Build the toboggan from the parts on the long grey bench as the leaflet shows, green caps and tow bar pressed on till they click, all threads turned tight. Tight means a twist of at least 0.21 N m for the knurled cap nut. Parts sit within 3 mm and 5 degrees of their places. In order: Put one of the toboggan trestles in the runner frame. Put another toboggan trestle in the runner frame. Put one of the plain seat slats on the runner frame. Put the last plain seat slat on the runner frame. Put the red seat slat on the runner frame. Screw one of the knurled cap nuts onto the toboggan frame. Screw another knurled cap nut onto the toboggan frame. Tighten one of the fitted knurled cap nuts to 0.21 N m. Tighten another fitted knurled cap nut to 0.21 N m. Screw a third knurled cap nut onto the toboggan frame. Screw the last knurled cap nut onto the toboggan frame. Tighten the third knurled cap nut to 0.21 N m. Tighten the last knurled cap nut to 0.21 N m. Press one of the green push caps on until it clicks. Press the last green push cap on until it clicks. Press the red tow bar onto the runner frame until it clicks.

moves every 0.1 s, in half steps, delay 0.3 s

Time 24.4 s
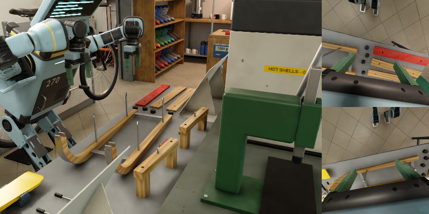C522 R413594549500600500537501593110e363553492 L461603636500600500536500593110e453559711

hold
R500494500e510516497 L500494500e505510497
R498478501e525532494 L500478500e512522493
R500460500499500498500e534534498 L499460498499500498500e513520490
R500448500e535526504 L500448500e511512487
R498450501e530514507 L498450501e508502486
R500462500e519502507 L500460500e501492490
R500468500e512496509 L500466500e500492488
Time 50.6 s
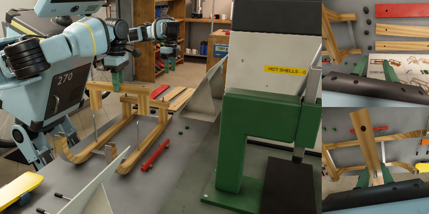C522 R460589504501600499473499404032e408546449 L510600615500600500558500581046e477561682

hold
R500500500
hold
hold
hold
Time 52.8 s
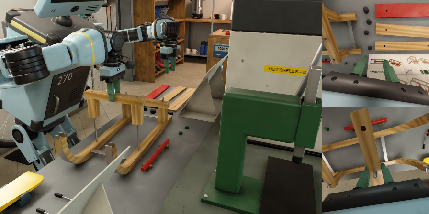C522 R456599507501600498466499406032e408551447 L510600615500600500558500581046e477561682

R499560498
R502568499e502530496
R500572500e503532498
R500570500e501534497
R502560499e502530499
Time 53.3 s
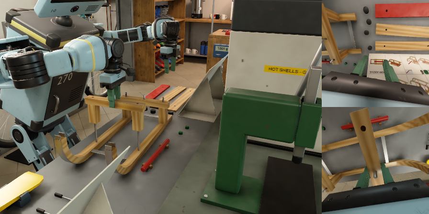C522 R456607506501600498466499406032e408555447 L510600615500600500558500581046e477561682

R502550499e503524501
R500538500e503520501
R500524500e499512498
R500514500e499506498
hold
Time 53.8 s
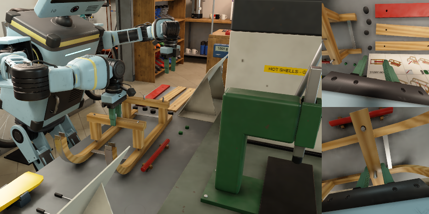C522 R456624506500600498466499406032e409564446 L510600615500600500558500581046e477561682

hold
R500500500500500500514 L500500500500500500525
hold
hold
hold
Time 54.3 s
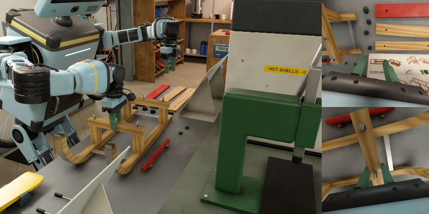C522 R456629506501600498466499406032e409565446 L510600615500600500558500581046e477561682

R500498500 L501502502
R500480500 L501504509500506500500
R499456498 L500508519500516500500
R497432488 L501514532500524500500
R493422469500498500500 L501520542500530500500
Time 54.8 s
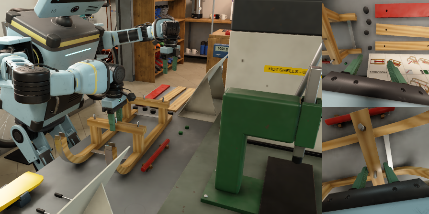C522 R456629506501600498466499406046e409565446 L510600615500600500558500581071e477561682

R488434439500494500500 L501520547500534500500
R482456412501490502500e427482463 L499520548500536500500
R482468396501490502500e416492461 L501522547502538499500
R481472394502490499500e419496468 L502522548502538499500
R479474395500490500500 L501524551500536500500
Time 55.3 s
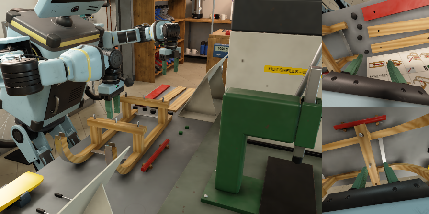C522 R455612499501600498468499405046e403558443 L511604624500600500575500566071e472563689

R481472398500490500500 L500520549500536500500
R484476411500490500500 L502522548500536500500
R487480423500492500500 L502522548500536500500
R490484443498494501500 L502522548500538500500
R493490462 L502522548500538500500
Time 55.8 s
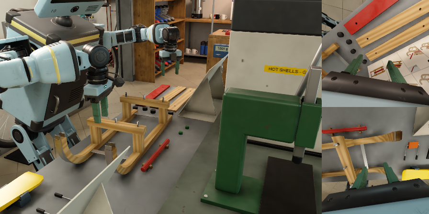C522 R449604471501600500477500403046e381557435 L511610638500600500593500536071e463565697

R497496481 L502522548500536500500
R500498493500500500500 L502522548500536500500
L501524551502536499500
L501522551502536499500
L501522547500538500500
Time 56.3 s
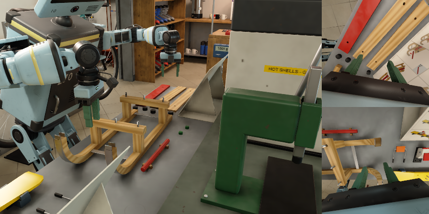C522 R446601457500600500481500402046e374558433 L511616651500600500600500502071e455566703

L501522547500536500500
L502524541500532500500
L501526535500526500500
L501530521500516500500
L500530507
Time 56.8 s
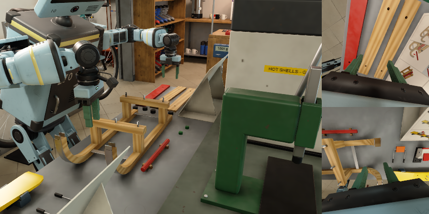C522 R446601457500600500482500402046e374558433 L511623664500600500595500468071e448566707

L500520500
hold
L500500500
hold
hold
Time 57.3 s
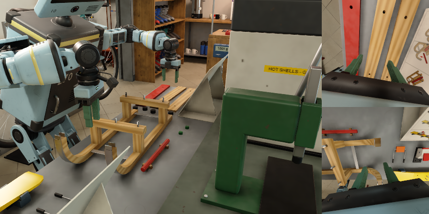C522 R446601457500600500482500402046e374558433 L512630669500600500590500456071e447566707

L500522500499500498506
L499544503
L499566506
L500576504
L499572503502498499500
L499560503
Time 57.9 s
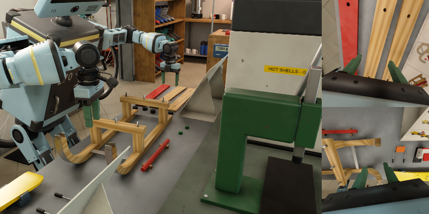C522 R446601457500600500482500402046e374558433 L512634669500600500590500456077e447567707

L500548500
L500536500
L500520500
hold
hold
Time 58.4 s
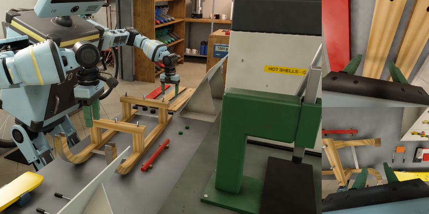C522 R446601457500600500482500402046e374558433 L512653670500600501590500456077e450569706

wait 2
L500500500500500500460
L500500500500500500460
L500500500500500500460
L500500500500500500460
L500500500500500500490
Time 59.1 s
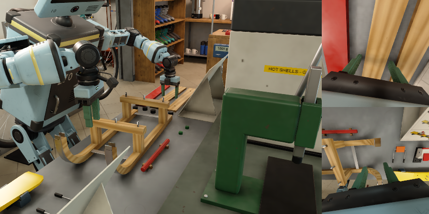C522 R446601457500600500482500402046e374558433 L512654670501600501590500457071e451570705

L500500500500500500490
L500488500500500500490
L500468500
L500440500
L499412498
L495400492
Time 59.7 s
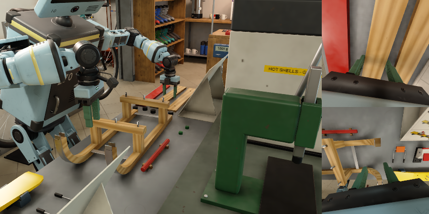C522 R446601457500600500482500402046e374558433 L511653670501600501590500457057e450570705

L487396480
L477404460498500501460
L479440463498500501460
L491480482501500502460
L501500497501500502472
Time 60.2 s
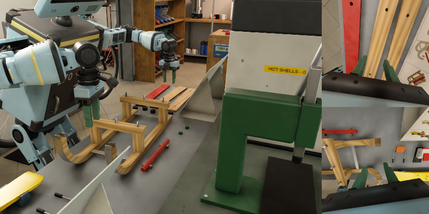C522 R446601457500600500482500402046e374558433 L510631668501600500590499457047e446566708

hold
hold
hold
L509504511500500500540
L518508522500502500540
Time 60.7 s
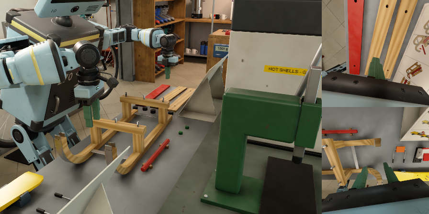C522 R446601457500600500482500402046e374558433 L508623663501600500590500457000e446565708

L520518525500504500540
L518526524500502500540
L512528516500500500535
L503524505
L500514500
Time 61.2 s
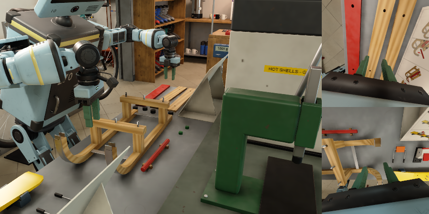C522 R446601457500600500482500402046e374558433 L511626667500600500589500455044e446566708

hold
hold
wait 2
L500520500
L501544502
L499564503
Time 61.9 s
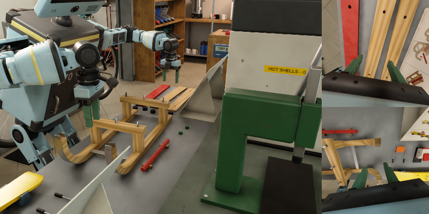C522 R446601457500600500482500402046e374558433 L512630669500600500590500455071e447566707

L499576506
L499572503
L499560503498500501500
L500546500
L500536500
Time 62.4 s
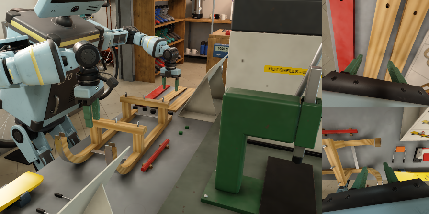C522 R446601457500600500482500402046e374558433 L512645669500600500590500455071e448568706

L500520500
hold
hold
hold
hold
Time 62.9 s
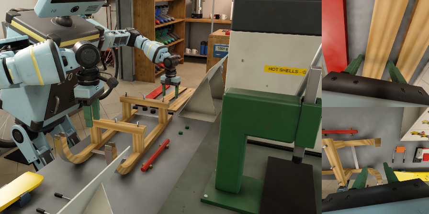C522 R446601457500600500482500402046e374558433 L512654670500600500589500455071e451570705

L500498500500500500460
L500500500500500500460
L500500500500500500460
L500500500500500500490
L500490500500500500490
L500468500500500500490
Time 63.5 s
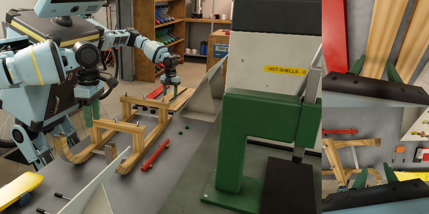C522 R446601457500600500482500402046e374558433 L512654670500600500589500455058e451570705

L502438499
L501412497
L495398492
L486394478500500500500
L477402460
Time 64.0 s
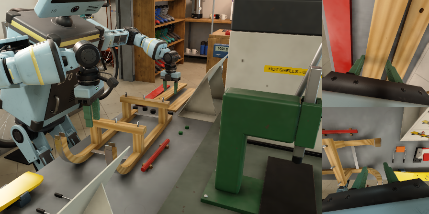C522 R446601457500600500482500402046e374558433 L512645670500600500589500455057e449569706

L469418439500498500500
L458438422
L450458409501498502500
L447474404499498503500
L448482403498498501500
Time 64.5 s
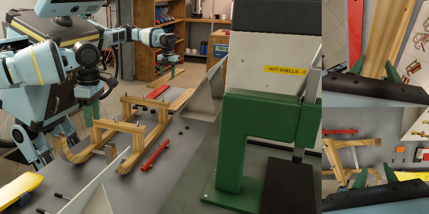C522 R446601457500600500482500402046e374558433 L506620659501600500590499456057e446565708

L447486401498498501500e550508471
L446486402500498500500e558504461
L446484402500498500500e565504452
L443486401498498501500e570506439
L446486402498498501500e574506430
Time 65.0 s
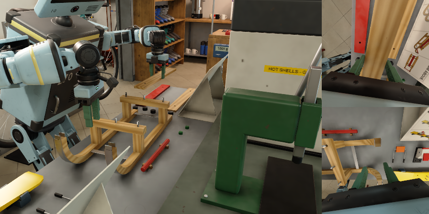C522 R446600457500600500482500402046e374558433 L492614633500600500591500459057e456567702

L446486402498498501500e576504417
L446484402500496500500e575500406
L446484402e571498394
L446486402499498503500e563496382
L447484404499498503500e553490377
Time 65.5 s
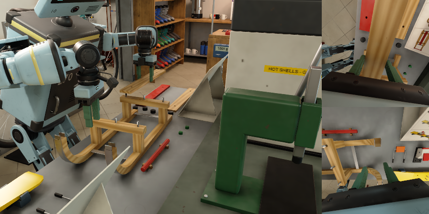C522 R446600457500600500482500402046e374558433 L477610607501600500592499461057e475568685

L445484405500498500500e543488374
L446484402499498498500e531484369
L446486402498498501500e520484374
L446486402498498501500
L446486402498498501500
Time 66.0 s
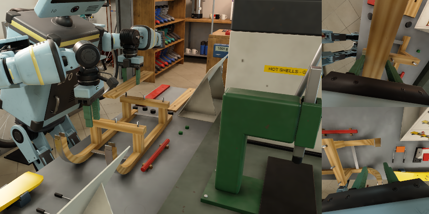C522 R446600457500600500482500402046e374558433 L463606580501600501593500464057e491566653

L446490402500498500500
L453510418500498500500
L467538443
L483552468498498501500
L495546489
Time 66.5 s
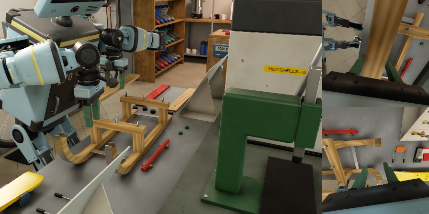C522 R446601457500600500482500402046e374558433 L448603554500600501594500466057e493562618

L502530499
hold
hold
hold
hold
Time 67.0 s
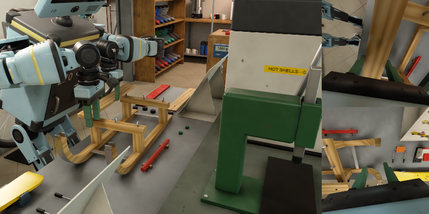C522 R446601457500600500482500402046e374558433 L445614548500600500594500467057e490568608

hold
L501500502
L503500505497500499500
L506502506
L506506506
L504508502
L500508500
L500510500
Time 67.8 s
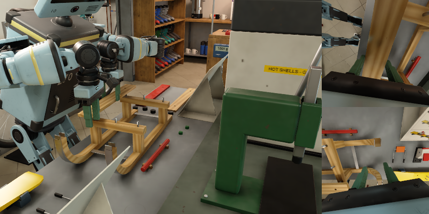C522 R446601457500600500482500402046e374558433 L446614549500600499594499467057e491568610

L500510500
L500508500
L500508500
L500510500
L500510500
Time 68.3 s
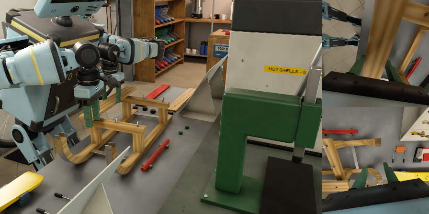C522 R446601457500600500482500402046e374558433 L446617549500600499594500467057e491570611

L500510500
L500510500
L500510500
L500508500
L500506500
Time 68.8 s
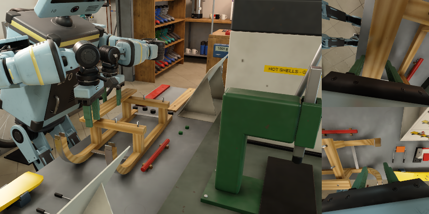C522 R446601457500600500482500402046e374558433 L446619549500600499594499467057e491572611

hold
hold
L500500500500500500519
hold
hold
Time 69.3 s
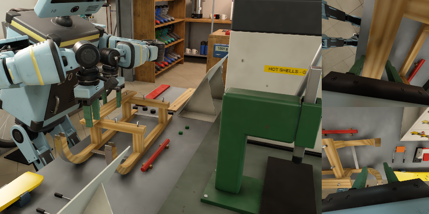C522 R446601457500600500482500402046e374558433 L446622549500600499594500467057e491573611

hold
L500498500
L500482500
L502460503e502470503
L513440518e506458520
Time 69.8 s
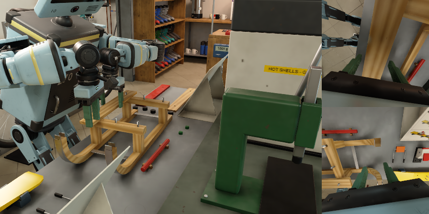C522 R446601457500600500482500402046e374558433 L446622549500600499594500467076e491573611

L527436535
L544460559
L560490576
L565508584500502500500
L567512583
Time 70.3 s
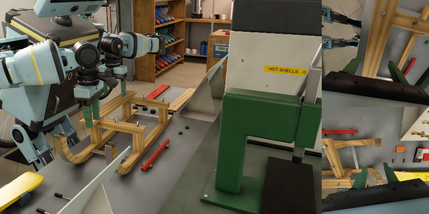C522 R446601457500600500482500402046e374557433 L450609554500600499594499467076e492566616

L567514583
L564514583
L565514584
L565514584502502499500e465500607
L565514584
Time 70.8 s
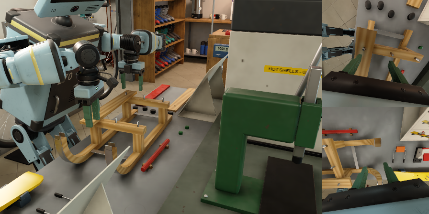C522 R446601457500600500482500402046e374558433 L468611577500600499594499466076e493568646

L565512582500502500500
L567512583
L565514584
L564514583
L567514583502502499500
